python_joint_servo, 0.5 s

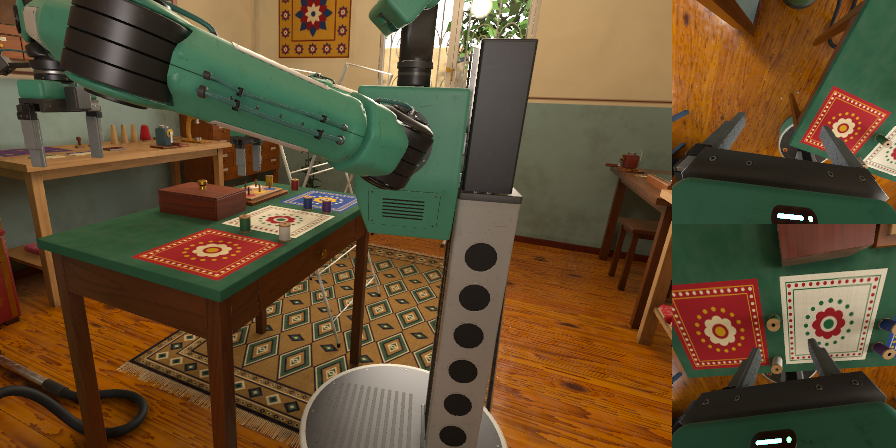R joints 106 37 -95 116 -77 88 -95, 488 -99 957, 0 -1 -100, -12 -99 1, 69. L joints 116 50 -103 89 -74 98 -142, 620 352 1040, 0 0 -100, 0 -100 0, 110. Torso joints 519. Base. Camera 25 936 1148, 19 -94 -29, -98 -21 4
right.servo_j([1.847, 0.638, -1.658, 2.019, -1.337, 1.538, -1.657])
right.gripper.move(0.069)
left.servo_j([2.033, 0.873, -1.797, 1.547, -1.292, 1.716, -2.482])
left.gripper.move(0.110)
torso.move(0.519)
base.move(0.000, 0.000, 0.000)

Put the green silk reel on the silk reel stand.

right.servo_j([1.724, 0.567, -1.746, 2.008, -1.500, 1.417, -1.550])
right.gripper.move(0.062)
left.servo_j([2.033, 0.874, -1.797, 1.549, -1.292, 1.716, -2.481])
